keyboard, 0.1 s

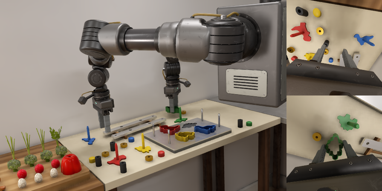R 124 460 1529, 0 100 0, -40 -1 -92, 54. L -188 413 1180, 0 100 0, -45 0 89, 55. Base. Camera 1347, -2 24 97, 100 8 0

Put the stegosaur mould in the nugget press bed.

R> x4 B 0 0 -0.6
